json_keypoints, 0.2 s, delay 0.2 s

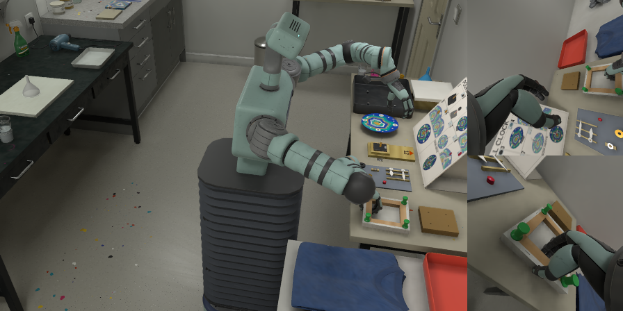R 413 -88 868, 0 0 -100, 100 -6 0, 24, tips 13 21 104, 17 57 105, 3 58 105. L 474 101 1169, 9 3 -99, -76 65 -5, 44, tips 13 -11 104, 18 -68 105, 4 -67 105. Base. Camera 193 -1427 2005, -16 80 -58, 98 20 0
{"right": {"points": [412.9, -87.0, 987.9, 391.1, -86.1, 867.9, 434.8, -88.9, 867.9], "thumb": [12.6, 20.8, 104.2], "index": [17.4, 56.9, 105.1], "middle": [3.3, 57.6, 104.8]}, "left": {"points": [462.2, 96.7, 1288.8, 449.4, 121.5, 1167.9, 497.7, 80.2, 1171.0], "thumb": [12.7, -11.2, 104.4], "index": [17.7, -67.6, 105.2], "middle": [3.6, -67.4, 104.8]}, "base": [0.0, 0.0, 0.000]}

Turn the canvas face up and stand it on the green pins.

{"right": {"points": [412.2, -93.6, 1009.0, 398.0, -88.5, 889.1, 427.2, -90.2, 889.1], "thumb": [14.9, 43.6, 96.3], "index": [16.9, 41.0, 100.2], "middle": [3.6, 50.3, 102.1]}, "left": {"points": [462.2, 96.5, 1288.8, 449.3, 121.5, 1167.8, 497.9, 80.0, 1171.0], "thumb": [12.8, -11.1, 104.4], "index": [17.7, -67.8, 105.3], "middle": [3.5, -67.8, 104.8]}, "base": [0.1, 0.1, 0.000]}
